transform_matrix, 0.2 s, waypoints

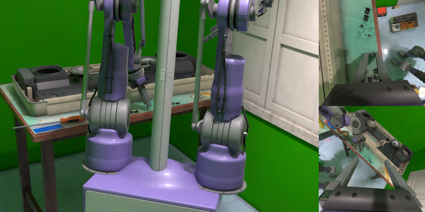R 445 -52 349, 26 73 -64, 96 -15 22, 80. L 443 194 31, 25 -28 -93, -74 -67 0, 22. Camera -1239 -257 740, 90 21 -38, 24 -97 3
right matrix: -0.065 0.965 0.255 0.445 0.668 -0.148 0.729 -0.052 0.741 0.218 -0.635 0.349; gripper: 0.080
left matrix: 0.625 -0.738 0.252 0.443 -0.685 -0.674 -0.277 0.194 0.375 0.001 -0.927 0.031; gripper: 0.022

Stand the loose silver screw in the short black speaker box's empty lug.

right matrix: -0.065 0.965 0.255 0.444 0.668 -0.148 0.729 -0.052 0.741 0.218 -0.635 0.349
left matrix: 0.625 -0.738 0.253 0.443 -0.685 -0.674 -0.277 0.194 0.375 0.000 -0.927 0.023
